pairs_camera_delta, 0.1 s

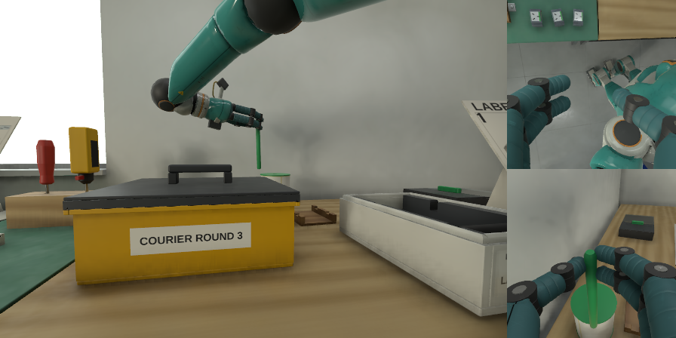R 7 -129 564, 86 17 48, 48 3 -88, 7, tips 0 -13 145, 12 11 146, -12 11 146. L -334 -249 -75, 18 94 28, 98 -19 4, 41, tips 0 29 146, 12 -28 147, -12 -28 147. Base. Head -32 3. Camera 152, 0 -100 -5

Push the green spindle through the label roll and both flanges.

R: position x=+28 y=+1 z=+16 rotation rx=-0.5 ry=+0.0 rz=+0.6 grip=-7 thumb thumb_x=+0 thumb_y=+12 thumb_z=-5 index index_x=+0 index_y=-9 index_z=-4 middle middle_x=+0 middle_y=-10 middle_z=-4 | L: position x=+0 y=+0 z=+0 grip=+1 thumb thumb_x=+0 thumb_y=+0 thumb_z=+0 index index_x=+0 index_y=+0 index_z=+0 middle middle_x=+0 middle_y=+0 middle_z=+0 | base forward=+0 left=+0 turn_left=+0.0
